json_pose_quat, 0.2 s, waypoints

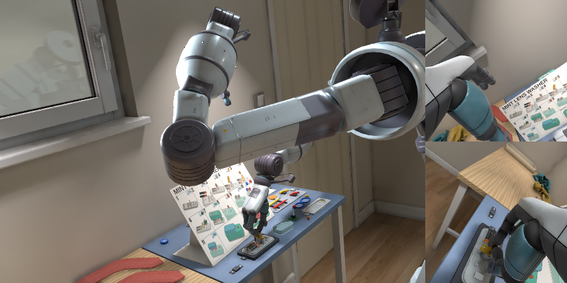R 490 178 60, 5 5 -100, 1 100 5, 0, tips 24 42 133, 28 69 135, 9 55 81. L 536 272 560, 0 0 -100, -100 0 0, 119, tips 22 14 152, 30 -130 154, 6 -130 154. Base. Camera -348 1169 740, 69 -69 -24, -72 -68 -14
{"right": {"position": [0.490, 0.178, 0.060], "rotation": [0.025, 0.006, 0.999, 0.025], "gripper": 0.000, "thumb": [0.024, 0.042, 0.133], "index": [0.028, 0.069, 0.135], "middle": [0.009, 0.055, 0.081]}, "left": {"position": [0.536, 0.272, 0.560], "rotation": [0.001, 0.707, -0.707, 0.000], "gripper": 0.119, "thumb": [0.022, 0.014, 0.152], "index": [0.030, -0.130, 0.154], "middle": [0.006, -0.130, 0.154]}, "base": [0.000, 0.000, 0.000]}

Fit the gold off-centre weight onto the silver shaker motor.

{"right": {"position": [0.490, 0.178, 0.056], "rotation": [0.026, 0.004, 0.999, 0.022], "thumb": [0.025, 0.049, 0.131], "index": [0.029, 0.063, 0.132], "middle": [0.009, 0.056, 0.079]}, "left": {"rotation": [0.000, 0.707, -0.707, 0.000]}}
